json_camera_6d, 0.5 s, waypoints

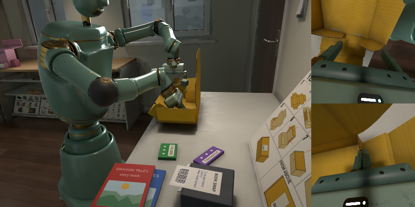R 139 53 933, 61 78 16, -24 37 -90, 2. L 97 -92 1163, 5 93 37, -97 -5 25, 110. Base. Camera 440, -6 -93 -37
{"right": {"position": [0.139, 0.053, 0.933], "rotation": [0.759, -0.506, -0.410, -0.237, 0.372, -0.897], "gripper": 0.002}, "left": {"position": [0.097, -0.092, 1.163], "rotation": [-0.246, 0.370, -0.896, -0.968, -0.045, 0.247], "gripper": 0.110}, "base": [0.000, 0.000, 0.000]}

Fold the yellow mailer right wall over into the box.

{"right": {"position": [0.140, 0.060, 0.935], "rotation": [0.769, -0.494, -0.406, -0.236, 0.371, -0.898], "gripper": 0.000}, "left": {"position": [0.126, -0.090, 1.157], "rotation": [-0.243, 0.368, -0.897, -0.969, -0.046, 0.244], "gripper": 0.104}, "base": [0.000, 0.000, 0.000]}
